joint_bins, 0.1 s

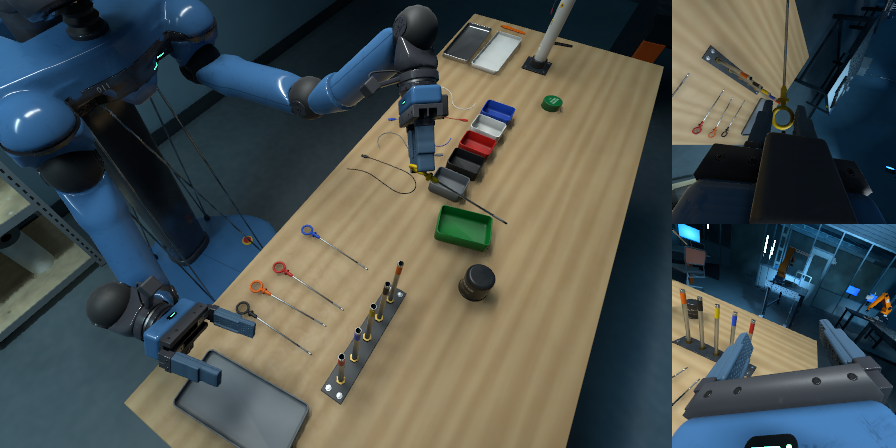R joints 32 30 129 41 -75 137, 608 -379 265, 99 12 -2, 12 -86 49, 94. L joints -6 88 52 38 -101 59, 762 11 385, 40 -65 -64, 34 -54 77, 32. Torso joints 418. Camera 828 -449 844, -26 51 -82, 89 45 0

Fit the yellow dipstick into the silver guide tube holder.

128 128 128 128 128 128 254 126 130 125 128 132 143 0 128
